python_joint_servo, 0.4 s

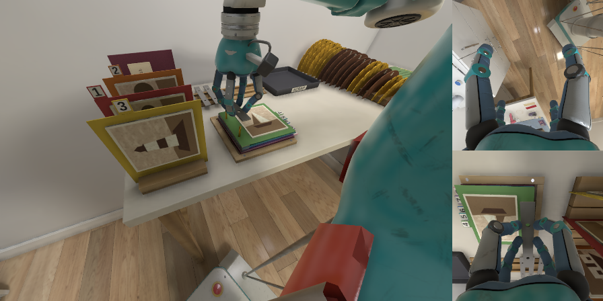R joints 33 62 -40 129 69 -98 40, 334 -289 72, -1 0 -100, 92 40 0, 29, tips 0 -21 123, 21 0 123, 0 22 123, -20 0 123. L joints 81 105 -58 110 -67 103 -62, 344 467 347, 0 1 -100, 0 -100 -1, 126, tips 0 73 123, 73 0 123, 0 -73 123, -73 0 123. Torso joints 475. Base. Head -45 46. Camera 133 -57 247, 49 -49 -72, -71 -71 0
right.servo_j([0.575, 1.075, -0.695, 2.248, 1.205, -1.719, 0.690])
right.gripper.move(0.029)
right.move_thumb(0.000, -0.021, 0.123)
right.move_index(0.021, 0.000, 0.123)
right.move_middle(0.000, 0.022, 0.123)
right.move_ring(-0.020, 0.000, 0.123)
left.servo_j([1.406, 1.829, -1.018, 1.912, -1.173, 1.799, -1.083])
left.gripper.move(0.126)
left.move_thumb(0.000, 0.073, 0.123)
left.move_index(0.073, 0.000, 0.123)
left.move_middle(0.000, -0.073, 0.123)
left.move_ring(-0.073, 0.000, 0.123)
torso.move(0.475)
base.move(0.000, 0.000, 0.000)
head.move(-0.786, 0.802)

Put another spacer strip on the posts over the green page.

right.servo_j([0.542, 1.054, -0.732, 2.275, 1.139, -1.704, 0.724])
right.gripper.move(0.014)
right.move_thumb(0.000, -0.016, 0.121)
right.move_index(0.014, 0.000, 0.120)
right.move_middle(0.000, 0.016, 0.121)
right.move_ring(-0.015, 0.000, 0.121)
head.move(-0.784, 0.801)
